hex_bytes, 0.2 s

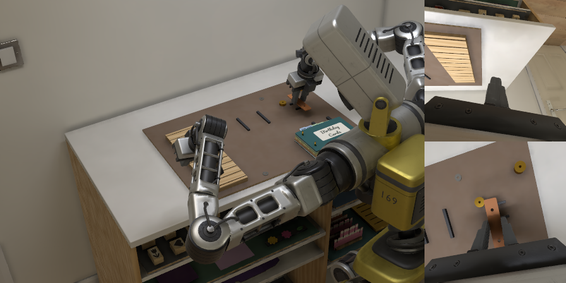R 238 1117 1760, -15 96 25, 90 2 44, 25. L -125 1003 1293, -39 80 45, -88 -19 -42, 0. Base. Camera 1172, -3 59 81, 100 5 0

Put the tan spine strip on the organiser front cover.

66272070D82E7D18BBD86800800800800800800FFF800800800
